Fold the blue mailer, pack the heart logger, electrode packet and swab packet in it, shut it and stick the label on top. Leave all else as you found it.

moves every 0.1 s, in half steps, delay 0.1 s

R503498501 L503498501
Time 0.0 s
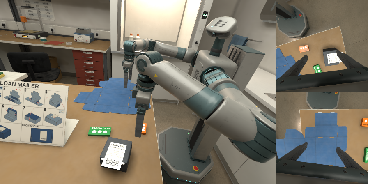C531 R489613467500600500484500401128e527556543 L511599352500600500484500401128e578553305

R503496501 L503494501
R503488501e498492496 L503488501e496488502
R503478501e498482496 L503478501e496478502
R503466501e498470496 L503466503e496466502
R503456501e498460496 L503454503e498456501
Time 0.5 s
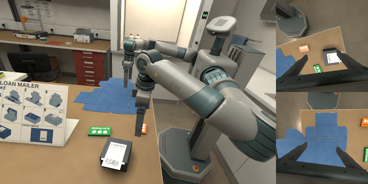C531 R489612467500600500484500401128e527555543 L510597352500600500484500401128e578552305

R503444501e498448496 L503444503e496444502
R503434501e500440496 L501434502e496436502
R503426503e500434496 L501424502e495432504
R503432503e500442496 L503432501e494438502
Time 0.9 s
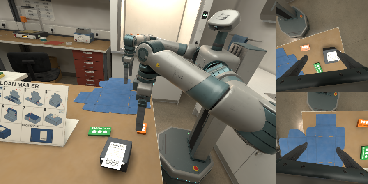C531 R489604467500600500484500401128e527547543 L511589352500600500484500401128e578544305

R503436501e500444496 L503434501e496440502
R501440502e498446496 L503440501e496442502
R503440501e498444496 L503440501e498440501
R503440501e498442496 L503440503e498440501
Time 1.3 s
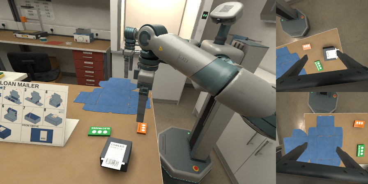C531 R489593467500600500484500401128e527537543 L510578352500600500484500401128e578534305

R503440501e498442496 L503440503e498440501
R503440501e498442496 L503438503e496438502
R503438501e498442496 L503438501e498438501
R503436503e498440496 L503436501e496436502
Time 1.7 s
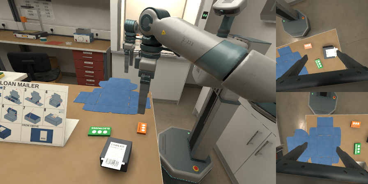C531 R489583467500600500484500401128e527527543 L511569352500600500484500401128e578524305

R503436503e498442496 L503436501e496438502
R503438503e498442496 L503438503e496438502
R503438501e498442496 L503436503e496438502
R503440501e498442496 L503440503e498438501
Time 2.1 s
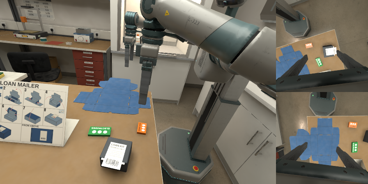C531 R489573467500600500484500401128e527517543 L510559352500600500484500401128e578514305

R503438501e500440496 L503436501e498436501
R503438501e500442496 L503438501e498438501
R503442501e498446496 L503440501e496442502
R503440503e498446496 L503440503e496440502
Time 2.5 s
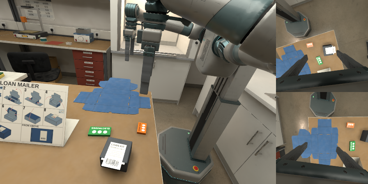C531 R489563467500600500484500401128e527507543 L510549352500600500484500401128e578504305

R503442503e498446496 L503442503e496440502
R503446503e498446496 L503446503e498440501
R503454501e498452496 L503454503e498446501
R503466501e498466496 L503466501e498460501
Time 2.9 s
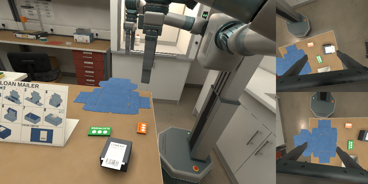C531 R489554467500600500484500401128e527497543 L510539352500600500484500401128e578495305

R503478501e498482494 L503478501
Re500490496
hold
hold
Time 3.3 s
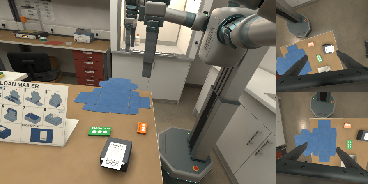C531 R489550467500600500484500401128e527493543 L511536352500600500484500401128e578490305

hold
hold
R503498503 L503496503
hold
B501496505
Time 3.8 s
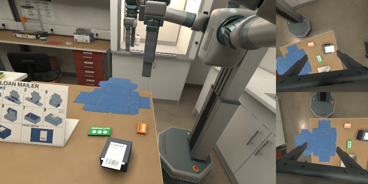C531 R489550467500600500484500401128e527492543 L511535352500600500484500401128e578490305

B502489512
B503480521
B503473528
B505466535
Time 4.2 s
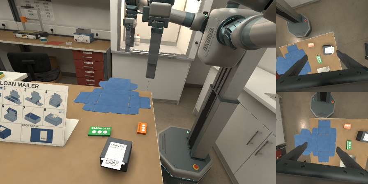C531 R489550466500600501487501401128e525492544 L514536351500600500487500401128e583490307

B506459542
B508453550
B509448556
B510444560
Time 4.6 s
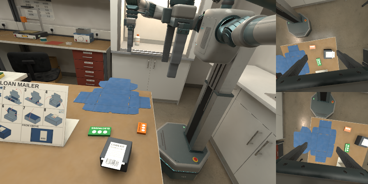C531 R490550465500600500499500400128e515492546 L529535354500600500499500400128e603490319

B511439565
B512435569
B513432572
B513431574
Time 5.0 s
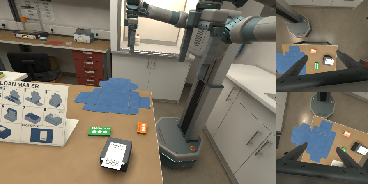C531 R490550462500600500521500402128e496492547 L553535363500600500522500402128e636490348

B514430575
B514430576
B513430575
B513431574
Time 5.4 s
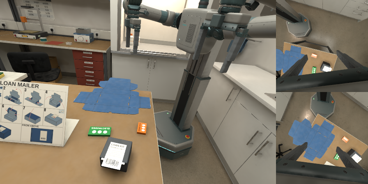C531 R492550460500600500540500408128e482492544 L573535375500600500540500409128e655490372

B513433571
B512437568
B510441564
B510445559
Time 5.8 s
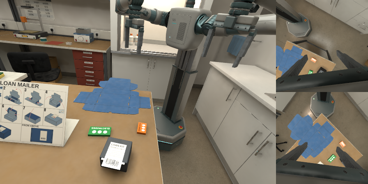C531 R493550458500600500559500419128e466492537 L591535392500600500559500419128e672490407

R503498501 B509449554
B507455548
B506462541
B505469533
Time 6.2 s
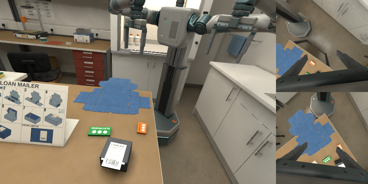C531 R495550456500600500572500430128e456492530 L602535407500600500572500430128e680490436

B504476526
B502483518
B501490510
B501496504
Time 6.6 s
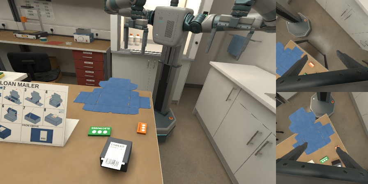C531 R496550455500600500577500436128e451492526 L607535416500600500577500436128e682491450

B503495505
B507489510
B512481516
B516474521
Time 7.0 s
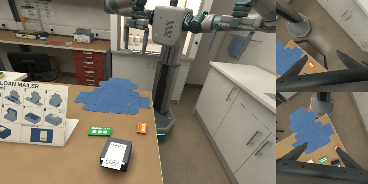C531 R497550454499600500578501438128e448492524 L608536417500600500578501438128e681490453

B520468526
B523463530
B527458535
B530454540
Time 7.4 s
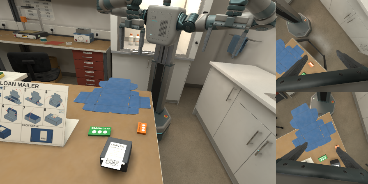C531 R489550450500600500583500445128e434493514 L603535422500600500584500445128e672490466

B533451543
B535448545
B537444548
B538442550
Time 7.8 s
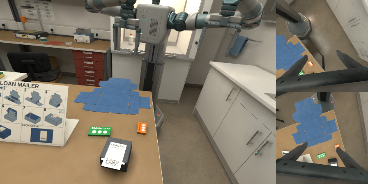C531 R482550441500600500590500457128e418492497 L599535429500600500590500457128e660490483

B539441551
B540440551
B540440552
B539442551
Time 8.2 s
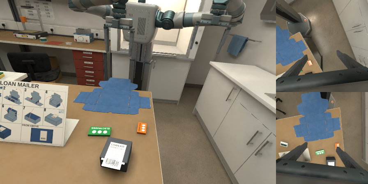C531 R474550432500600500595500469128e405492481 L592535436500600500595500469128e648490495

B538443549
B536445547
B534448545
B532452542
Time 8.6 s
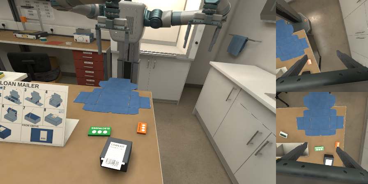C531 R468550420500600500599500484128e393492459 L584535442500600500599500484128e631490509

B529456538
B525461534
B522466529
B518471524
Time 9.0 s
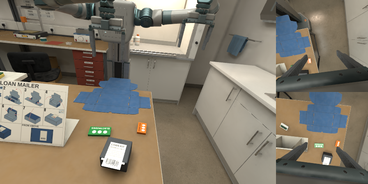C531 R465550411500600500600500495128e386492440 L577535445500600500600500495128e616491518

B514477519
B510484514
B506491508
hold
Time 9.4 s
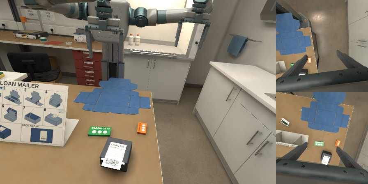C531 R463550406500600500600500501128e383492430 L573535447500600500600500501128e608491522

hold
hold
hold
hold
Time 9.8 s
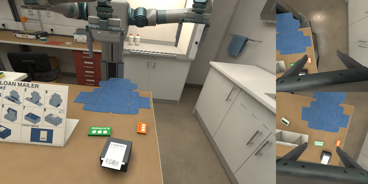C531 R464550406500600500600500502128e382492429 L574535448500600500600500502128e607490522

hold
hold
hold
hold
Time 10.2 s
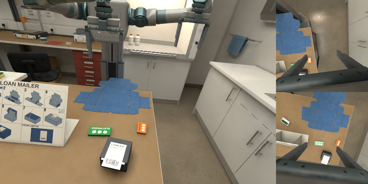C531 R463550405500600500600500502128e382492429 L573535447500600500600500502128e607490522

R497496503 L499494503
R496484502e504488500 L496484502e498484496
R496468502e504474500 L496466502e498468494
R496450502e506458499 L496450502e498454494
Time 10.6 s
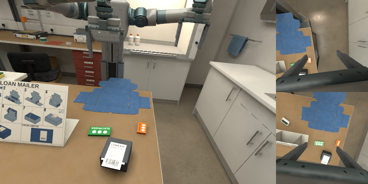C531 R464549405500600500600500502128e382491429 L573534447500600500600500502128e607488522

R497442503e506450499 L497442503e498448496
R498446505e506452499 L498446505e498448496
R499462503e506462498 L497460503e501454497
R499480503 L497478503
